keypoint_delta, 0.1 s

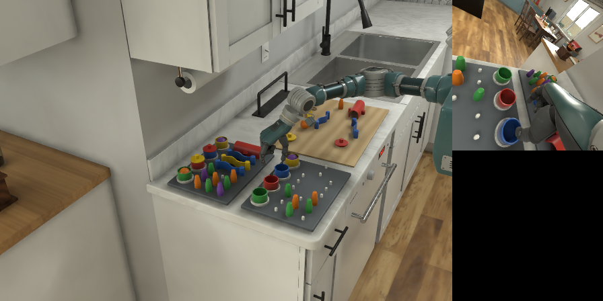R 115 862 1352, -1 100 0, -94 -1 -34, 37, tips 15 11 124, 15 83 125, 7 44 74, -10 41 65, -21 39 58. Base. Camera 955, -3 52 86, 100 5 0

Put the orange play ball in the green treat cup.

R521500549497500499506501500t500500500i500500500m500500500r500500500l500500501 B500500500
